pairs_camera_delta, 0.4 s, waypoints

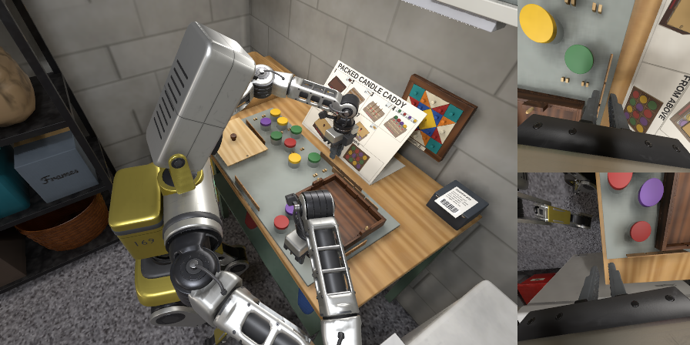R 114 208 719, 0 68 73, 78 -46 43, 18. L 283 -69 1056, 0 67 74, 86 -38 35, 18. Base. Camera 818, -1 -67 -74

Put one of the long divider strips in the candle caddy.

R: position x=+9 y=-38 z=+69 rotation rx=+0.5 ry=+5.1 rz=+5.7 | L: position x=+0 y=+0 z=+0 | base forward=+0 left=+0 turn_left=+0.0
